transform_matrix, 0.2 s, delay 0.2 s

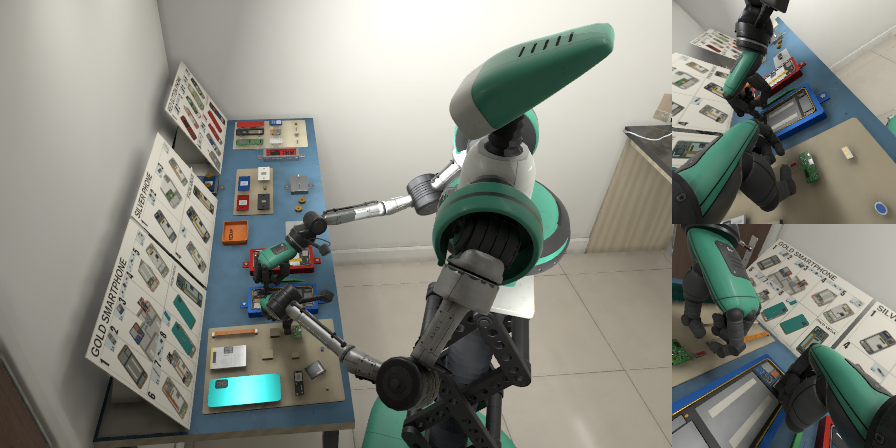R 526 49 884, 17 30 -94, 69 65 33, 0, tips 21 44 80, 17 47 124, 6 44 74, -10 40 66, -22 39 59. L 440 148 876, 0 0 -100, -51 86 0, 6, tips 17 -32 106, 18 -62 108, 6 -43 75, -10 -40 66, -21 -39 60. Base. Camera 88 1031 1941, 19 -76 -62, -97 -26 2
right matrix: -0.704 0.690 0.167 0.526 0.703 0.645 0.299 0.049 0.098 0.328 -0.939 0.884; gripper: 0.000; thumb: 0.021 0.044 0.080; index: 0.017 0.047 0.124; middle: 0.006 0.044 0.074; ring: -0.010 0.040 0.066; little: -0.022 0.039 0.059
left matrix: -0.862 -0.507 0.000 0.440 -0.507 0.862 -0.003 0.148 0.002 -0.003 -1.000 0.876; gripper: 0.006; thumb: 0.017 -0.032 0.106; index: 0.018 -0.062 0.108; middle: 0.006 -0.043 0.075; ring: -0.010 -0.040 0.066; little: -0.021 -0.039 0.060
base: 0.000 0.000 0.000

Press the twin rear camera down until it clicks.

right matrix: -0.705 0.690 0.167 0.531 0.703 0.646 0.299 0.046 0.099 0.327 -0.940 0.893; index: 0.017 0.050 0.125; ring: -0.010 0.040 0.067
left matrix: -0.862 -0.507 0.000 0.440 -0.507 0.862 -0.003 0.148 0.002 -0.003 -1.000 0.875; thumb: 0.017 -0.032 0.105; index: 0.017 -0.063 0.108; middle: 0.005 -0.043 0.074; ring: -0.010 -0.041 0.066; little: -0.021 -0.039 0.059
